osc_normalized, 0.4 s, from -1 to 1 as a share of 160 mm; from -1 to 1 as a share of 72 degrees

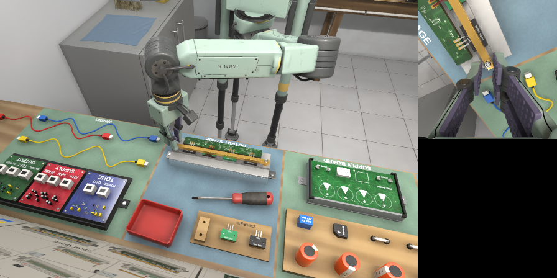R 692 -82 76, 0 0 -100, 94 -34 0, 15. Camera 1102 182 622, -61 -24 -75, -36 93 -1

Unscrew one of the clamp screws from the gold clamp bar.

[-0.018, 0.025, -0.002, -0.002, 0.000, -0.710, 0.75]
